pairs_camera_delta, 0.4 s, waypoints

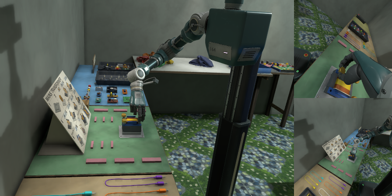R -34 102 1278, -3 94 34, 14 34 -93, 16, tips 15 30 124, 24 59 125, 6 63 125, -10 43 56, -22 41 51. Base. Camera 644, 7 -93 -35

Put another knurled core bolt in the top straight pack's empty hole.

position x=+0 y=+9 z=+4 grip=-15 thumb thumb_x=+0 thumb_y=+12 thumb_z=-4 index index_x=-1 index_y=-5 index_z=-1 middle middle_x=+0 middle_y=-8 middle_z=-3 ring ring_x=+0 ring_y=+0 ring_z=+0 little little_x=+0 little_y=+0 little_z=+0 | base forward=+0 left=+0 turn_left=+0.0
